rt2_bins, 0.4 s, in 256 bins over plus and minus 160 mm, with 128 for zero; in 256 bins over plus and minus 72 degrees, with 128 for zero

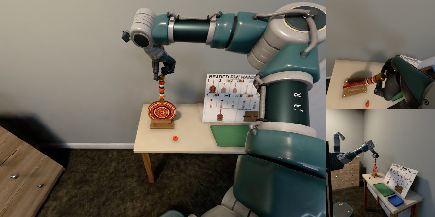R 558 -231 314, 0 1 -100, 53 -85 -1, 11, tips 17 28 106, 17 65 108, 6 44 69, -10 40 62, -21 39 56. Base. Head -25 42. Camera 129 -38 554, 67 -31 -67, -42 -91 0

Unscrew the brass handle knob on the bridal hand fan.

0 129 128 128 128 127 212 255 128 128 128 128 128 128 128 128 126 128 129 125 128 128 127 128 128 128 128 128
